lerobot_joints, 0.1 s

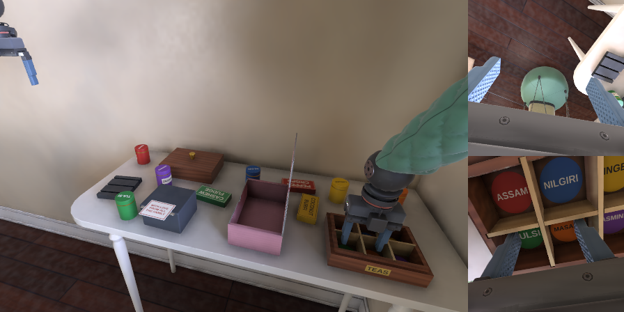R joints 31 91 -85 89 93 -36 12, 388 -845 44, 0 0 -100, -28 -96 0, 68. L joints 58 39 -61 106 68 -103 58, 750 156 351, 0 0 -100, 0 -100 0, 110. Torso joints 892. Base. Camera -23 -516 505, 88 -2 -47, -1 -100 1
{"right_j1.pos": 30.8, "right_j2.pos": 91.0, "right_j3.pos": -84.6, "right_j4.pos": 88.6, "right_j5.pos": 93.1, "right_j6.pos": -35.9, "right_j7.pos": 12.2, "right_grip.pos": 62, "left_j1.pos": 58.1, "left_j2.pos": 39.0, "left_j3.pos": -61.1, "left_j4.pos": 105.9, "left_j5.pos": 68.0, "left_j6.pos": -102.9, "left_j7.pos": 58.0, "left_grip.pos": 100, "t1.pos": 891.8, "forward.pos": 0.0, "left.pos": 0.0, "turn_left.pos": 0.0}

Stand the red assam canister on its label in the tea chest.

{"right_j1.pos": 30.9, "right_j2.pos": 91.2, "right_j3.pos": -84.5, "right_j4.pos": 88.8, "right_j5.pos": 93.2, "right_j6.pos": -36.1, "right_j7.pos": 12.3, "right_grip.pos": 62, "left_j1.pos": 58.1, "left_j2.pos": 39.0, "left_j3.pos": -61.1, "left_j4.pos": 105.9, "left_j5.pos": 68.0, "left_j6.pos": -102.9, "left_j7.pos": 58.0, "left_grip.pos": 100, "t1.pos": 891.9, "forward.pos": 0.0, "left.pos": -0.1, "turn_left.pos": 0.0}
